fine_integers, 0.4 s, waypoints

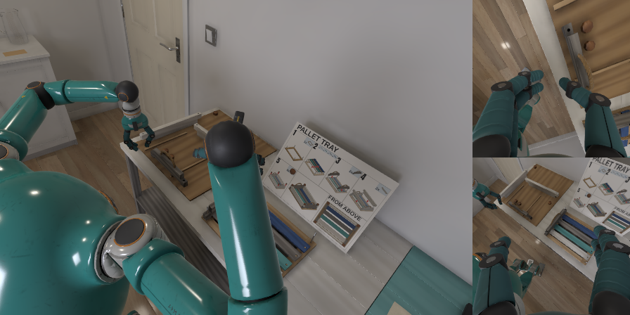R 283 -323 1258, 63 25 -73, 31 -95 -6, 126, tips 0 -75 146, 12 74 147, -12 74 147. L 480 133 970, 8 -2 -100, 69 -72 7, 24, tips 0 21 146, 12 -20 146, -12 -20 147. Base. Camera -156 -506 1683, 71 27 -66, 43 -90 10
28278,-32346,125825,-27451,-4121,-10604,12610,0,-7490,14558,1152,7363,14674,-1151,7363,14674,48000,13260,96955,28666,11532,965,2401,0,2104,14567,1151,-2011,14638,-1152,-2002,14684,0,0,0

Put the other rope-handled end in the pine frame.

28283,-32344,125822,-27451,-4123,-10600,12610,0,-7487,14559,1151,7360,14675,-1152,7360,14675,51548,7013,96107,23648,15463,3198,2418,0,2044,14567,1152,-1958,14629,-1151,-1996,14686,12,2,-2
